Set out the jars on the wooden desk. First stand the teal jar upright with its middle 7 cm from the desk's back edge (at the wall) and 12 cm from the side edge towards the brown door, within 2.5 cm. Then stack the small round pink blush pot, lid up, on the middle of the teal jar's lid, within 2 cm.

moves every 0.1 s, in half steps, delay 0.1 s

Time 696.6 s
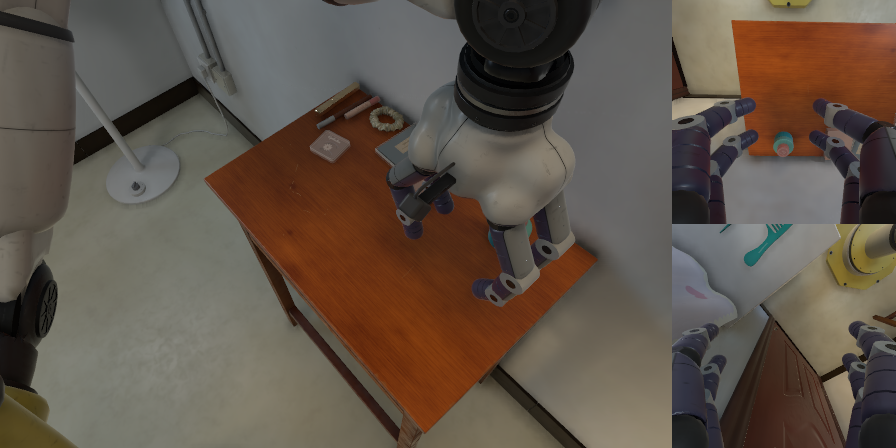C558 R489611055500600500490500600201t529383735i529616735m471616735r471384735e375531026 L531625322500600500434500576089t530558735i529443734m471443734r471557735e429523379

hold
hold
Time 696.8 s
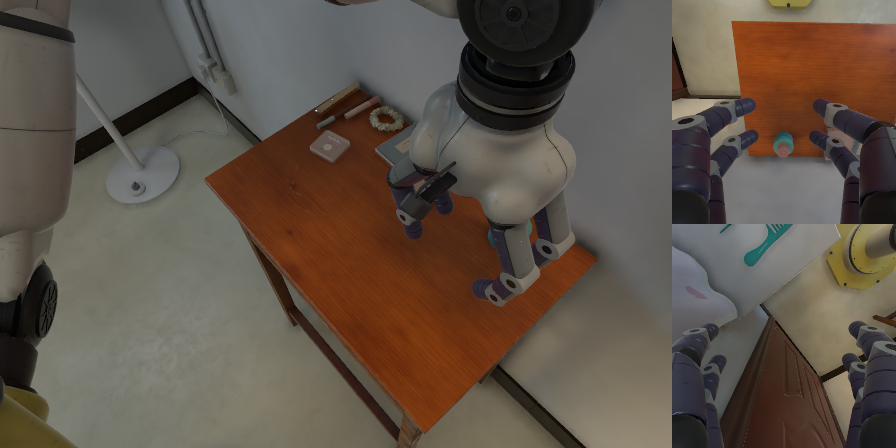C558 R489611055500600500490500600201t529383735i529616735m471616735r471384735e375531026 L531625322500600500434500576089t530558735i529443734m471443734r471557735e429523379

hold
hold
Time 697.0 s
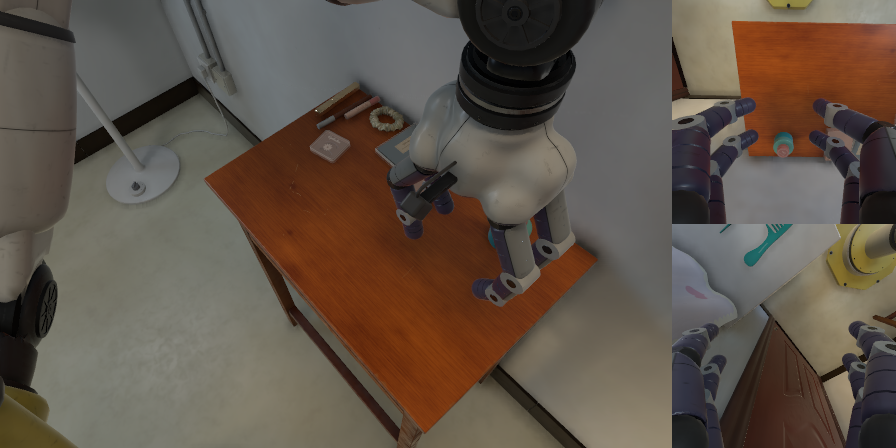C558 R489611055500600500490500600201t529383735i529616735m471616735r471384735e375531026 L531625322500600500434500576089t530558735i529443734m471443734r471557735e429523379

hold
hold
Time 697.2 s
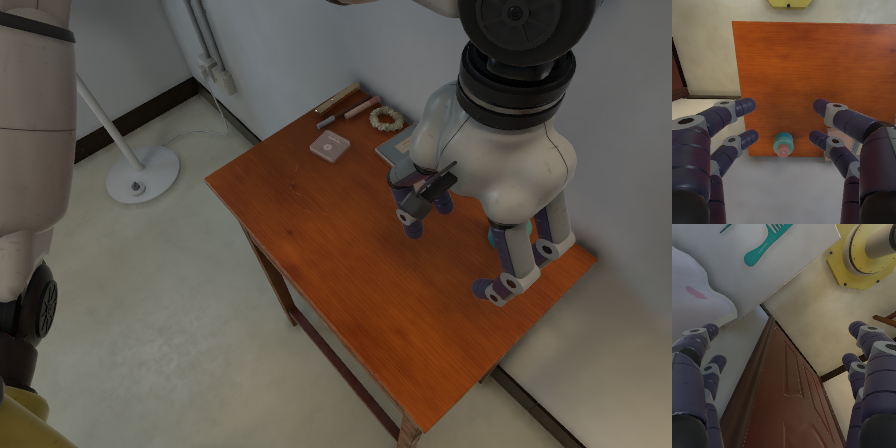C558 R489611055500600500490500600201t529383735i529616735m471616735r471384735e375531026 L531625322500600500434500576089t530558735i529443734m471443734r471557735e429523379

hold
hold
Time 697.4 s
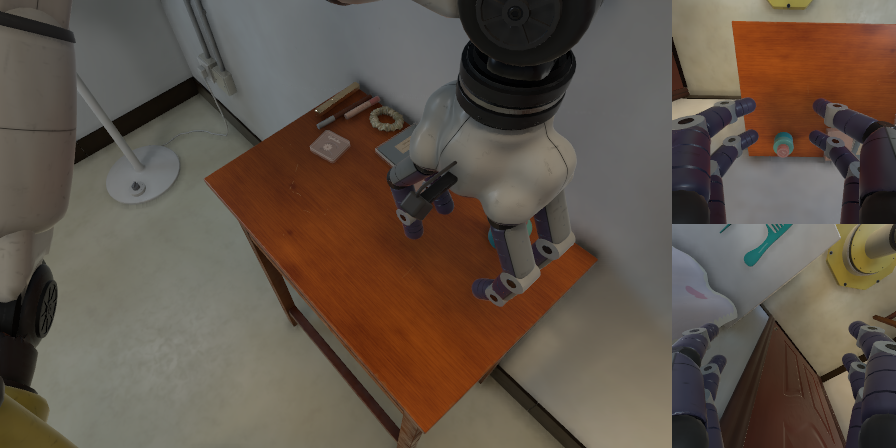C558 R489611055500600500490500600201t529383735i529616735m471616735r471384735e375531026 L531625322500600500434500575089t530558735i529443734m471443734r471557735e429523379

hold
hold
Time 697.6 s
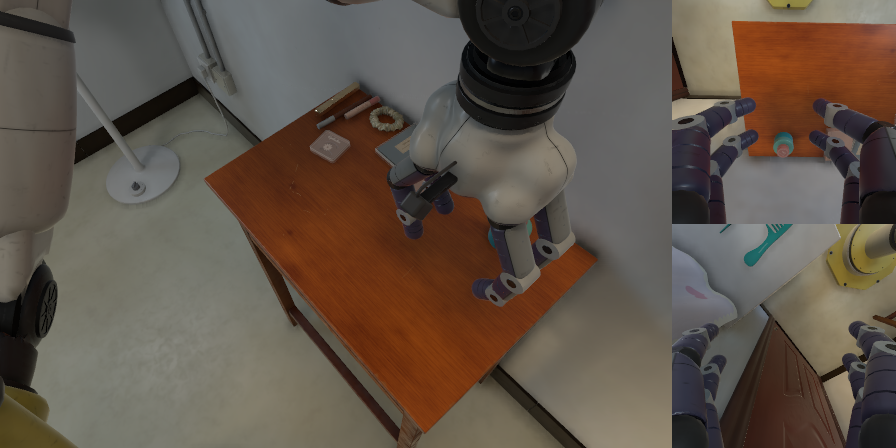C558 R489611055500600500490500600201t529383735i529616735m471616735r471384735e375531026 L531625322500600500434500575089t530558735i529443734m471443734r471557735e429523379

done
